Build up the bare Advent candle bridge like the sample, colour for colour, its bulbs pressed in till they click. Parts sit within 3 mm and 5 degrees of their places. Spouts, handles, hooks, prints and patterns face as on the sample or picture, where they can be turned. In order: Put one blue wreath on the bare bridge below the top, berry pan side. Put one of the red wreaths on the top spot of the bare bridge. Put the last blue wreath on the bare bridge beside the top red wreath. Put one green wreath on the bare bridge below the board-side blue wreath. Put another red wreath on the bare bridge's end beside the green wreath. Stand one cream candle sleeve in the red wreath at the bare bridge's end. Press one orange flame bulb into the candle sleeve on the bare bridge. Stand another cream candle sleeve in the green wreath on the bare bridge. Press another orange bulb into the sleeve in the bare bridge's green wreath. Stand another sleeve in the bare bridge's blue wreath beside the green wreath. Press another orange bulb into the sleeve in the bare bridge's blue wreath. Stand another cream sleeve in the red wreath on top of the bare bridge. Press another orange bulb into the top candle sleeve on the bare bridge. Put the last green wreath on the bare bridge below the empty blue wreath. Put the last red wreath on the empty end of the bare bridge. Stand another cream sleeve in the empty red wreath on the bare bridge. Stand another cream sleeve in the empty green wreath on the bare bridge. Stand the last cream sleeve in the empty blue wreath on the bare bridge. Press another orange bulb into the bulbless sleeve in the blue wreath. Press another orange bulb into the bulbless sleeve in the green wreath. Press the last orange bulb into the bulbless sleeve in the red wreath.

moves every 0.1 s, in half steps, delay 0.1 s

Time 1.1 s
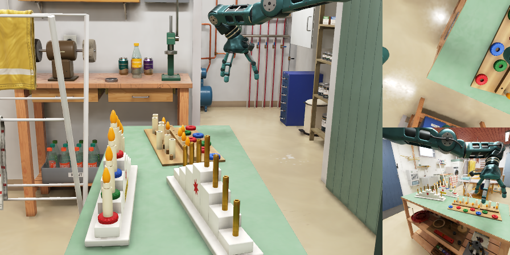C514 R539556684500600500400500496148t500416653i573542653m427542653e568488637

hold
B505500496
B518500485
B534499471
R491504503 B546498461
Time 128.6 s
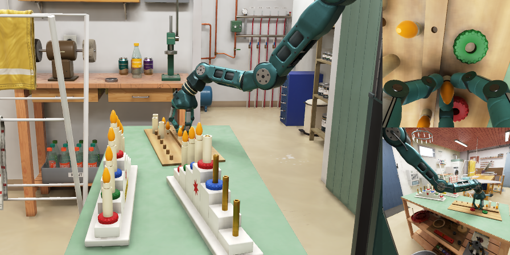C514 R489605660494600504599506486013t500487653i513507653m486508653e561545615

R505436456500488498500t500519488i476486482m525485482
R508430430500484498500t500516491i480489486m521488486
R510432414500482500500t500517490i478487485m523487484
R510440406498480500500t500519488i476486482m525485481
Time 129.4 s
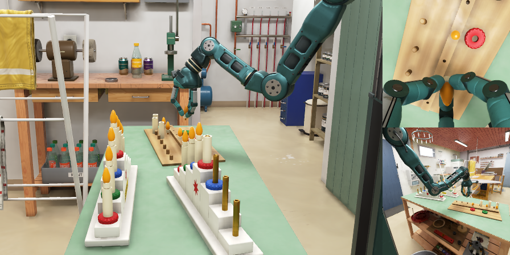C514 R492580628493600502599506511009t500489651i511506651m488507651e566552602

R511458394500476498500
R511460394498476498500
R511462394498476498500
R511464394498476498500
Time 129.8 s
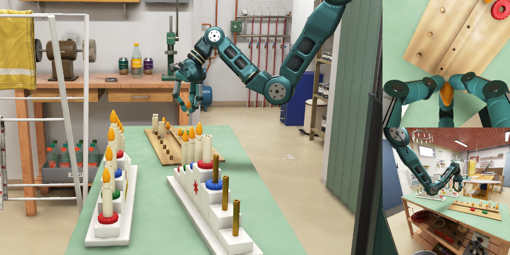C514 R495570603494600501595505530009t500489651i511506651m488507651e566554593

R513466394498476498500
R513466396498476498500
R511466394500474500500
R511468392500474500500
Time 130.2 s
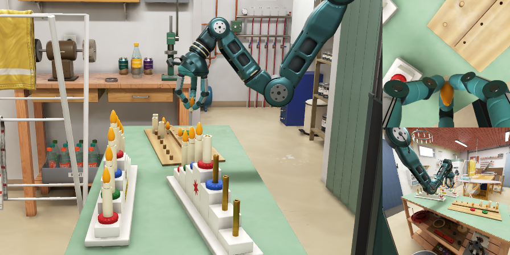C514 R498563581494600500588505547009t500489651i511506651m488507651e563553586

R513470394498476498500t500514492i481489487m520488486
R513472394498476498500t500513493i482490489m519489488
R511472392498476498500
R513474390498476500500i482490488
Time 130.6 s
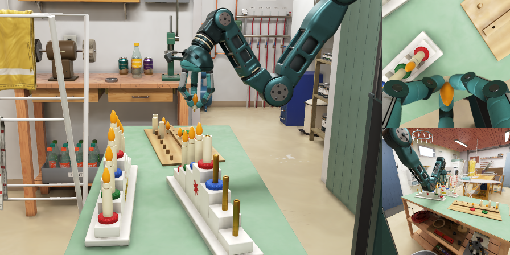C514 R500558561495600499580504560009t500488651i511507651m488507652e560551579

R513476392500474500500t500515492i480489487m520488487
R513478392500474498500m520488486
R513480392500476498500
R513484392498476500500
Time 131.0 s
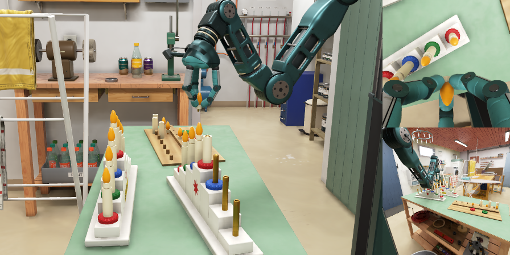C514 R503553538496600499567503574009t500488651i511507651m488507652e556547567

R513486390498474500500
R513490390498474500500t500516491i479488486m522487485
R513500392500476500500t500517490i478488484m523486484
R510510400500478500500t500519489i475486482m525485482
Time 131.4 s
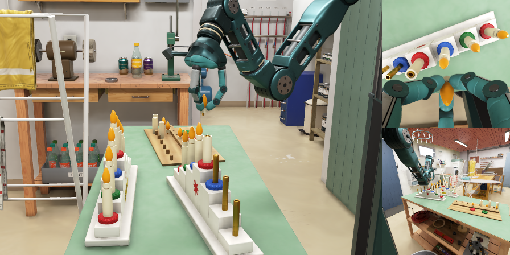C514 R506550514497600498552503585009t500488651i511507651m488507652e555542555

R508520428498482500500t500520488i474486481m526484480
R505528458498490500500
R502520484498496500500
Rt500517490i478488485m523486484
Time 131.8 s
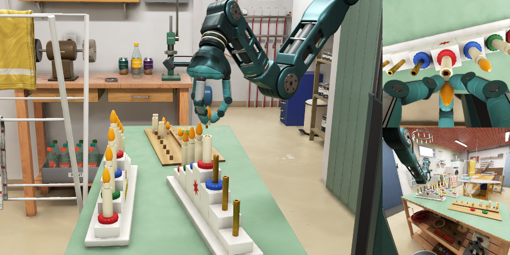C514 R507555500498600498543502590009t500489651i511506651m488507651e556540548

Rm522486484
hold
R500502500m523486484
R500508500502500496500
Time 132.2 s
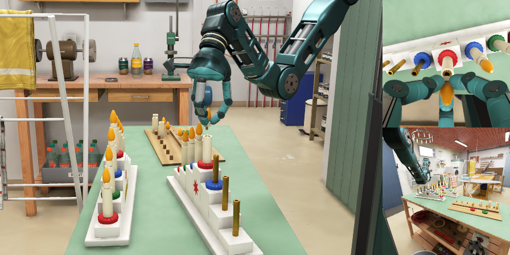C514 R507555500497600498542503590009t500488651i511506651m488507652e556541548

R500516502504500490500
R498520502
R498520500
R500522500
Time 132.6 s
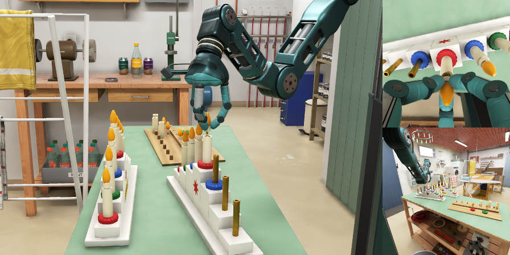C514 R507559501502600500543500591009t500488651i511506651m488507652e556540549

R502524500
R500530500i477487484m524485483
R500540502t500519489i476486483m525485482
R498540502t500520488i475485481m526485480
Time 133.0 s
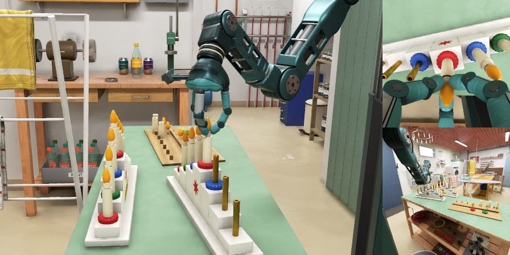C514 R507561500500600498542501591008t500489651i511506651m488507651e557541549

R498538502504500496500
R498530500m526485481
R498518502
R498510502
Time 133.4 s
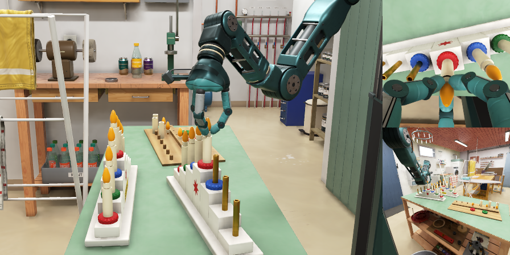C514 R507561500500600499542501591008t500489651i511506650m488507651e557542549

R500504502
R500502502
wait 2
R500502502t500510495i486492492m514492492
R500500502t500501500i499500500m501500500
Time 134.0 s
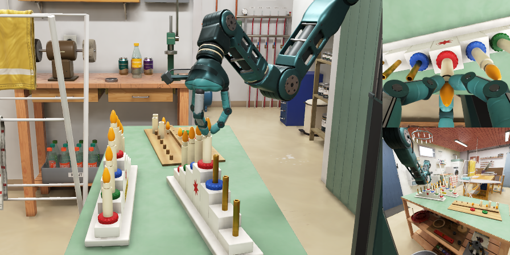C514 R507561500501600499542500591009t500489651i511506651m488507651e557541549

R500498502t500499500i501500500m499500500
R498494502t500499499i501501499m499501499
R498474506500502500500t500499499i501501499m499501499
R496450514500504500500t500498499i502501499m498501499
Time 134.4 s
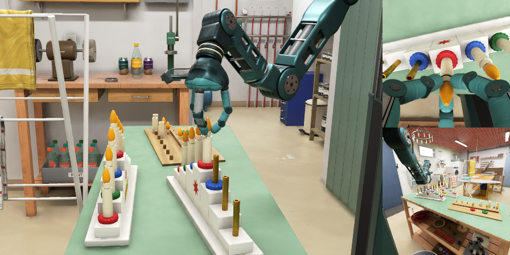C514 R507560501502600500542499591014t500486652i513507651m486508652e557541549

R491434534500508500500t500491500i508505501m493504500
R487436558500514500500t500484501i513508502m487507501
R480452582500522500500t500481501i516509501m484509501
R476468595500528500500i512507501m489506501
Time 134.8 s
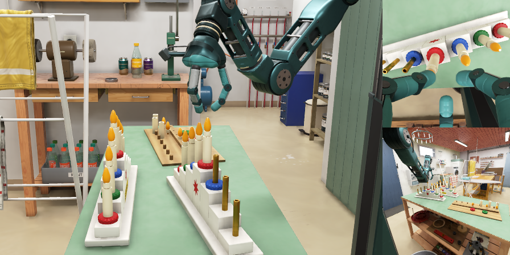C514 R505547510501600499550500587037t500472652i522513652m477513652e552537549

R475486605502528500500
R477498607502528500500
R479506608500530498500
R479512606500530498500
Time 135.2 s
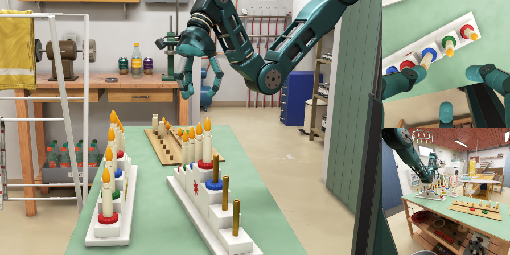C514 R499545535501600499569500572056t500463652i532518653m469518652e548540562

R479518606502528500500
R481522606502528500500
R483524606502528500500
R483528606502530500500
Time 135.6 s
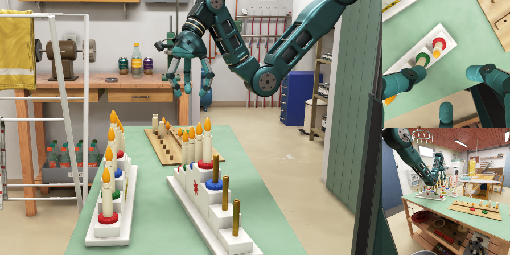C514 R496549554501600499581500558056t500463652i532518653m469518652e549543571

R485530604502530502500
R487532604502528500500
R487534604502528500500
R489536604500528500500
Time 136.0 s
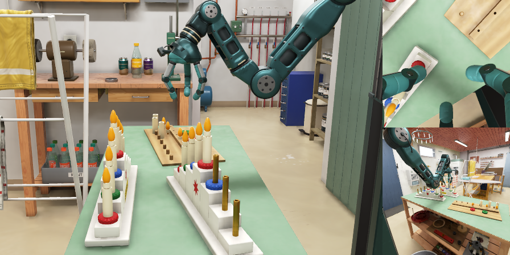C514 R493555577501600499592499540056t500463652i532518653m469518652e552546582

R490536602500528502500
R492538602502528502500
R494540602502528500500
R494542602502528500500
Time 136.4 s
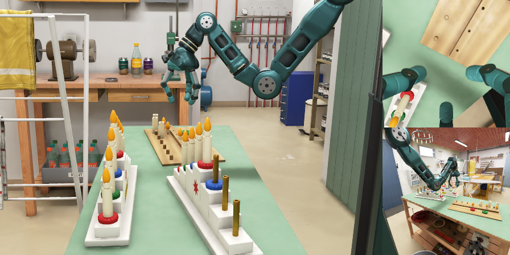C514 R490564601501600499599500517056t500463652i532518653m469518652e557549594

R494542600502528500500
R496544600502526500500
R498544600502526502500
R500544600502528502500
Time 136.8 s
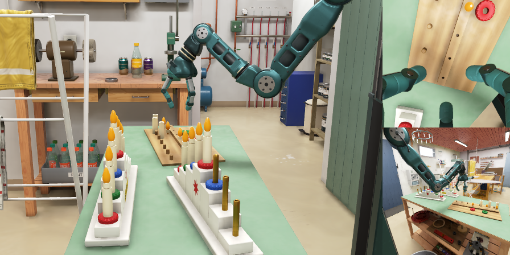C514 R490572620501600499600499500056t500463652i532518653m469518652e559549599

R500546598502528500500
R500548596502526500500
R500550596502526502500
R502552596502526502500
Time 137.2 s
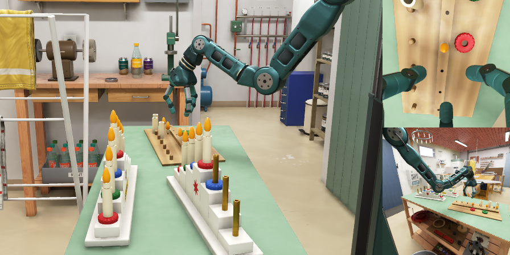C514 R489583641501600499598499480056t500463652i532518653m469518652e560548606

R504554596500526502500
R504554594502526500500
R504558590502524500500
R502560582502522502500
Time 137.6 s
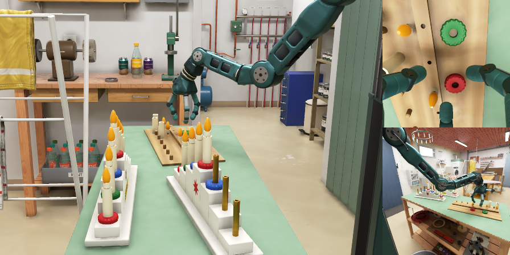C514 R490594661501600499592499461056t500463652i532518653m469518652e559544615

R502556562502518502500
R501546540502512500500
R500526518
hold
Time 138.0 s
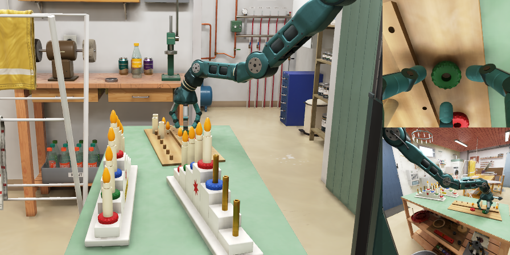C514 R491605674501600499587499451056t500463652i532518653m469518652e556537622

R500500498
hold
hold
hold
R500512500t500504500i496497500m504497500
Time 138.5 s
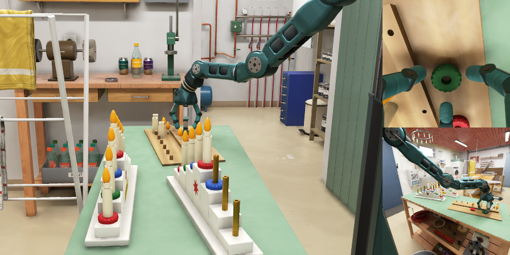C514 R491606674500600500587500451056t500463652i532518653m469518652e556537623

R500522500
R500524500t500504500i495497500m504497500
R500518500t500504500i495497500m504497500
R500510500t500504500i496497500m504497500
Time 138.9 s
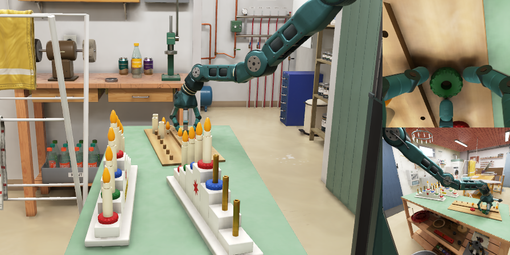C514 R491610674500600500587500451047t500468652i527516652m473516652e555536624

Rt500504500i496497500
Rt500504500i496497500m504498500
Rt500504500i496497500m504498500
Rt500501500i496497500m504498500
